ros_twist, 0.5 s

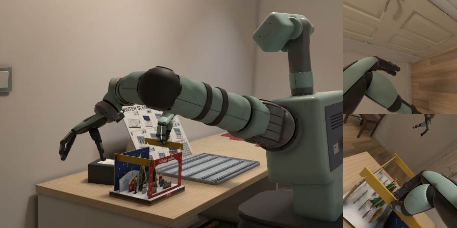R 593 -135 179, -2 8 -100, -4 100 8, 0, tips 13 33 104, 17 44 105, 3 43 105. L 478 431 232, -23 29 -93, -73 -68 -3, 81, tips 13 10 103, 18 -89 104, 3 -90 105. Base. Camera -344 1350 508, 52 -85 -13, -85 -53 4

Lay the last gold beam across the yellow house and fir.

right_twist: {linear: {x: -0.002, y: -0.003, z: -0.005}, angular: {x: 0.02, y: 0.01, z: 0.03}}
right_gripper: {position: 0.000}
right_thumb: {thumb_x: 0.000, thumb_y: 0.000, thumb_z: 0.000}
right_index: {index_x: 0.000, index_y: 0.000, index_z: 0.000}
right_middle: {middle_x: 0.000, middle_y: 0.000, middle_z: 0.000}
left_twist: {linear: {x: 0.000, y: 0.000, z: 0.000}, angular: {x: 0.00, y: 0.00, z: 0.00}}
left_gripper: {position: 0.081}
left_thumb: {thumb_x: 0.000, thumb_y: 0.000, thumb_z: 0.000}
left_index: {index_x: 0.000, index_y: 0.000, index_z: 0.000}
left_middle: {middle_x: 0.000, middle_y: 0.000, middle_z: 0.000}
cmd_vel: {linear: {x: 0.000, y: 0.000}, angular: {z: 0.000}}
